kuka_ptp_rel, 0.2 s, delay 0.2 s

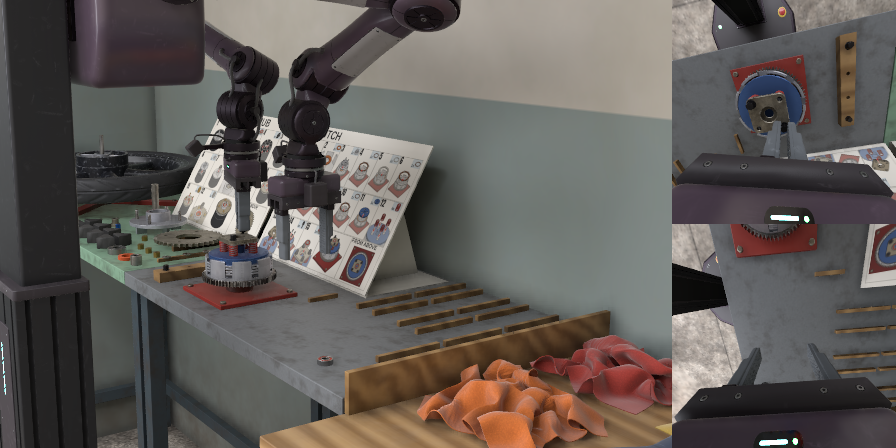R joints 82 36 -121 123 -62 -24 83, 288 -126 130, 0 0 -100, 100 0 0, 66. L joints 73 39 -109 119 -69 -26 151, 307 125 126, 0 0 -100, 28 96 0, 9. Torso joints 880. Base. Camera -521 -1466 508, 53 82 -21, 84 -54 0

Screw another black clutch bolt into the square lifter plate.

L: PTP_REL {A1 2.46, A2 -0.64, A3 -2.82, A4 0.31, A5 1.97, A6 1.03, A7 -24.07}
L: GRIP(0.0)
